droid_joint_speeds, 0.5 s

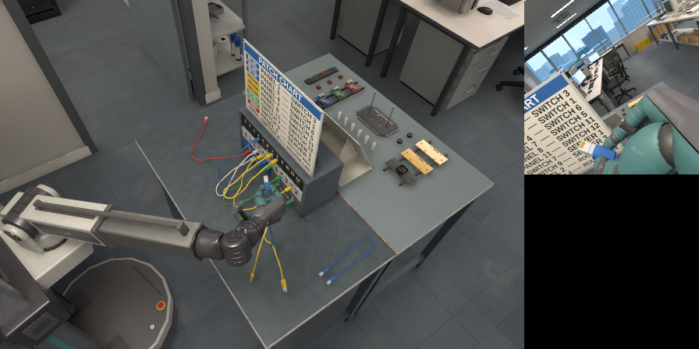R joints 67 107 288 73 -85 9, 544 -594 503, 60 74 -31, 78 -63 -1, 0, tips 16 36 123, 16 60 122, 7 32 69, -8 28 64, -17 31 56. Torso joints 704. Base. Camera 76 -991 1400, 44 40 -80, 67 -75 0

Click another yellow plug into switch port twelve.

[0.00, 0.00, -0.002, 0.00, 0.00, 0.00, 1.00, 0.001, 0.002, -0.001, 0.000, 0.002, 0.000, 0.000, 0.000, 0.000, 0.000, 0.000, 0.000, 0.000, 0.000, 0.000, 0.000, 0.000, 0.000, 0.000]
